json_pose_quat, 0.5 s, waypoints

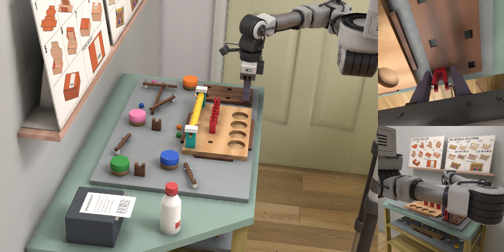R 559 -57 49, 0 1 -100, 16 -99 -1, 38. Base. Camera 226 1707 953, 24 -83 -50, -95 -31 4
{"arm": {"position": [0.559, -0.057, 0.049], "rotation": [0.004, -0.997, -0.082, 0.000], "gripper": 0.038}, "base": [0.000, 0.000, 0.000]}

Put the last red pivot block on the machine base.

{"arm": {"position": [0.560, -0.056, 0.049], "gripper": 0.000}}
